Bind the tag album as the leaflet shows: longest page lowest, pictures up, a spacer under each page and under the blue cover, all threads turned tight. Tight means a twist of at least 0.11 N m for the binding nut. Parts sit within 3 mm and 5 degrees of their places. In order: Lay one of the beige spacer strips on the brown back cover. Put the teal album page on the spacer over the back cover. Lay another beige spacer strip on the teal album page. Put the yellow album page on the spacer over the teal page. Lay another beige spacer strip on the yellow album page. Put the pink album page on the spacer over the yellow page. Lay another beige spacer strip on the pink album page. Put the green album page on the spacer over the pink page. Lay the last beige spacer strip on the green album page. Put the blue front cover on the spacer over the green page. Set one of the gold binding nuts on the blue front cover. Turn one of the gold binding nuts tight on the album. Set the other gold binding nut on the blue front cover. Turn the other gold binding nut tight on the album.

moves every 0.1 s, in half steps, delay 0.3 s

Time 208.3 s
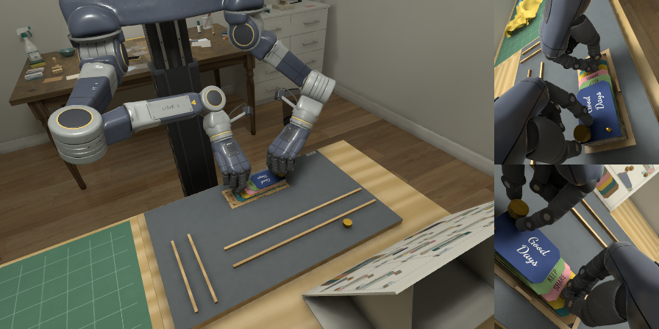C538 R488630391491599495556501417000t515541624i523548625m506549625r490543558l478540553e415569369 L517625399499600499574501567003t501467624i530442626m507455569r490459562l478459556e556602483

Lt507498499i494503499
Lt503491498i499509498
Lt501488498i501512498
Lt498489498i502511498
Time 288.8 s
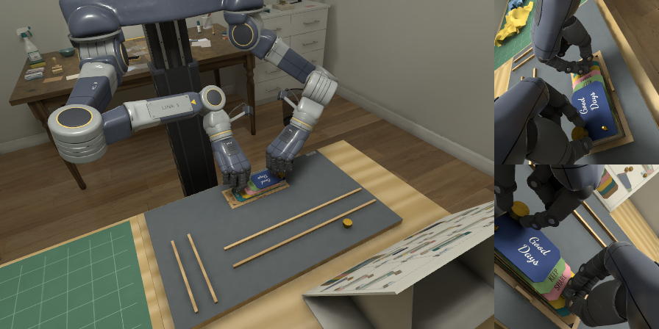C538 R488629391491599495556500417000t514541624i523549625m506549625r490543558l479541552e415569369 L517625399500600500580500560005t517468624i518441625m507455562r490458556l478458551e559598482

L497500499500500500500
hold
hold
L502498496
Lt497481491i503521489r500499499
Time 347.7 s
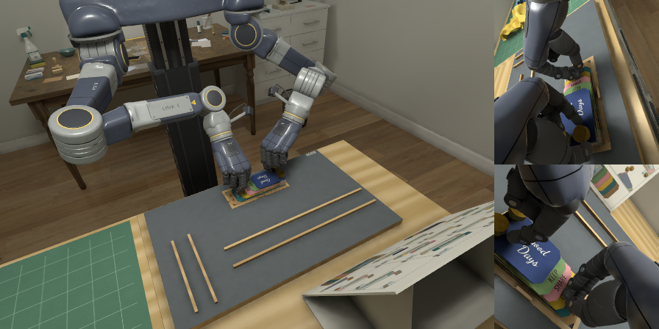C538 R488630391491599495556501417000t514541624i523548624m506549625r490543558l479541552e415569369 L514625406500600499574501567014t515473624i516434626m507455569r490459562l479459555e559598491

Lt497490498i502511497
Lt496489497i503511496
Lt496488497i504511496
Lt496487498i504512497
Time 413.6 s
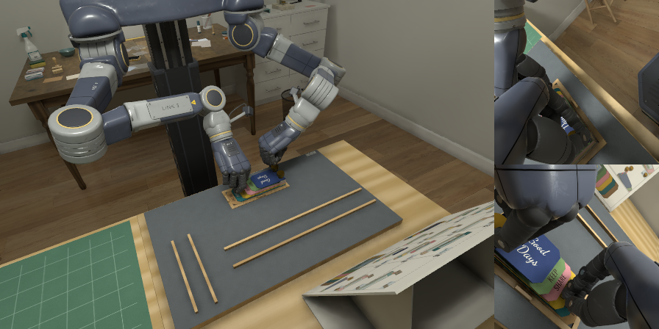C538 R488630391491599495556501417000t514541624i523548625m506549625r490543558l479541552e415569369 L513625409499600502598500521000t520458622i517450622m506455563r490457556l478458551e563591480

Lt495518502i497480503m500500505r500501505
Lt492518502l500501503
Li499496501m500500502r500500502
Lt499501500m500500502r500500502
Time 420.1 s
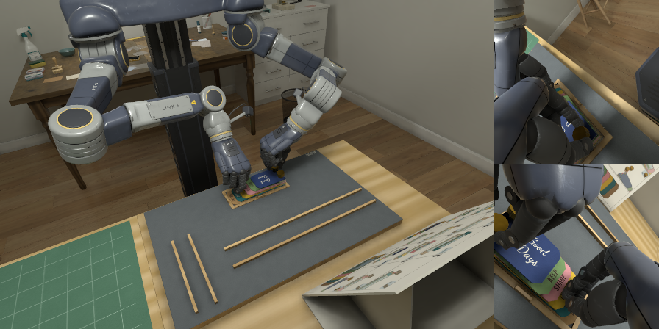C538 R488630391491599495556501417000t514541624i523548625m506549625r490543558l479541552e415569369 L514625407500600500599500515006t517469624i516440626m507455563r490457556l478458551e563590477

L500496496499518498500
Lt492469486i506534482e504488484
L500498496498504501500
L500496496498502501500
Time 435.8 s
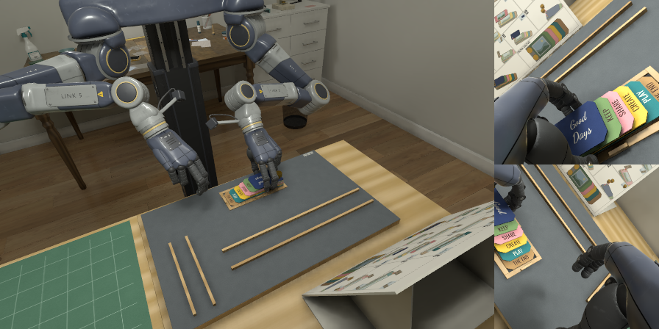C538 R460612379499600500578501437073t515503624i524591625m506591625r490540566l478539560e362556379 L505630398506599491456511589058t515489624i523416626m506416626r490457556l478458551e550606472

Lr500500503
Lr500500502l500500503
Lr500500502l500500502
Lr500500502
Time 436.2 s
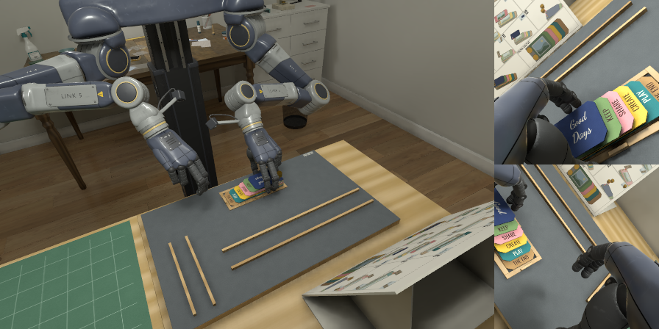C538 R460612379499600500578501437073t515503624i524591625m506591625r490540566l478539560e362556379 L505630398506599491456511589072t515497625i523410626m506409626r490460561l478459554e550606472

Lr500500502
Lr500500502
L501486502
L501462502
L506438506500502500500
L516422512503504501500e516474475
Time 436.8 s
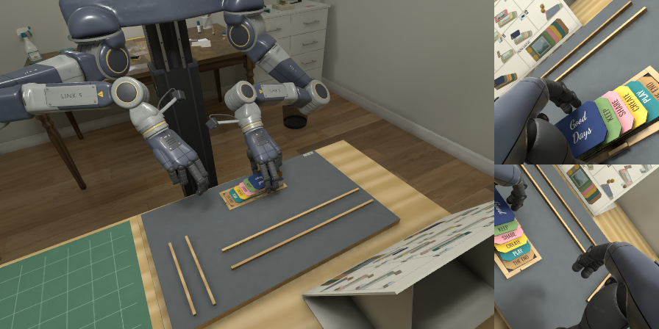C538 R460612379499600500578501437073t515503624i524591625m506591625r490540566l478539560e362556379 L505630398506599491456511589073t515497624i523410626m506409626r490460565l478461559e550606472

L536428523504508502500e528472505
L562452536506512503500e535480556
L580470546506512503500e531488595
L586474550507512505500e522488607
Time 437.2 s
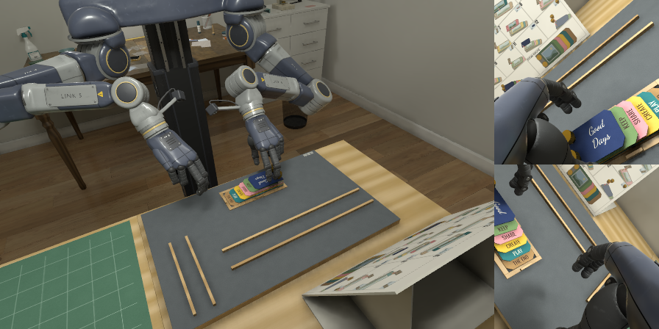C538 R460612379499600500578501437073t515503624i524591625m506591625r490540566l478539560e362556379 L507618399506599492457510590073t515497624i523410626m506409626r490460566l478461559e551603468

L583476549507514505500e512488601
L580476546506512503500
L570480541505510501500
L555484531
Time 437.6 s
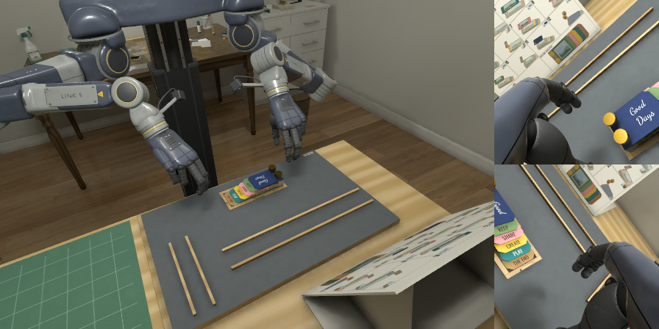C538 R460612379499600500578501437073t515503624i524591625m506591625r490540566l478539560e362556379 L523610408502600496465504594073t515497624i523410626m506409626r490460566l478461559e558600485

L534490520503502501500
L513494511
L502498503500500500500
hold
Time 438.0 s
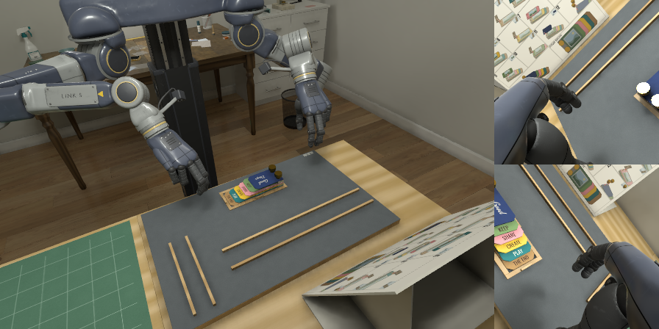C538 R460612379499600500578501437073t515503624i524591625m506591625r490540566l478539560e362556379 L538606417501600499472501596073t515497624i523410626m506409626r490460566l478461559e558598501

hold
hold
hold
hold
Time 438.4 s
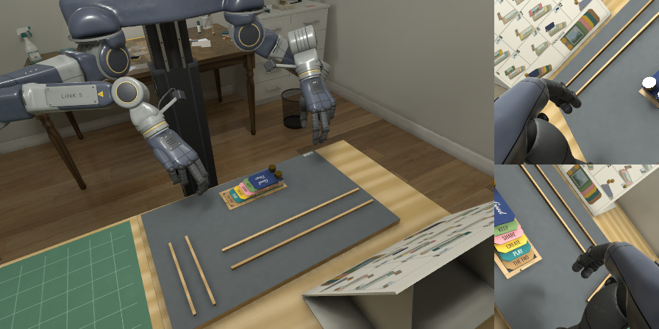C538 R460612379499600500578501437073t515503624i524591625m506591625r490540566l478539560e362556379 L540605418500600500473500596073t515497624i523410626m506409626r490460566l478461559e557598503

hold
hold
hold
hold
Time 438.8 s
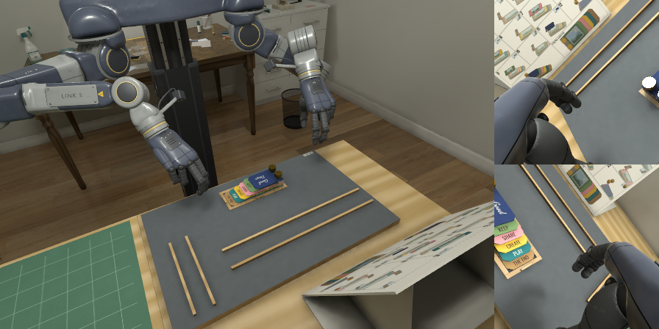C538 R460612379499600500578501437073t515503624i524591625m506591625r490540566l478539560e362556379 L540605418500600500473500596073t515497624i523410626m506409626r490460566l478461559e557598503

hold
hold
hold
hold
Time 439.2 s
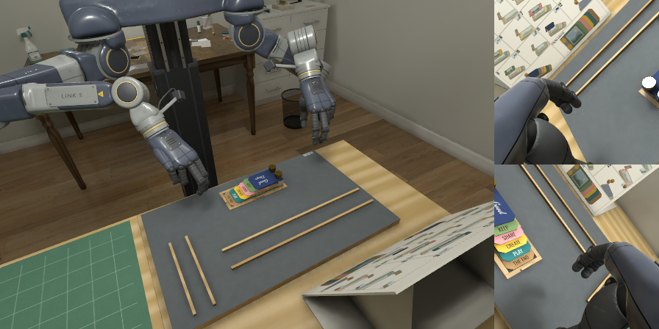C538 R460612379499600500578501437073t515503624i524591625m506591625r490540566l478539560e362556379 L540605418500600500473500596073t515497624i523410626m506409626r490460566l478461559e557598503

done
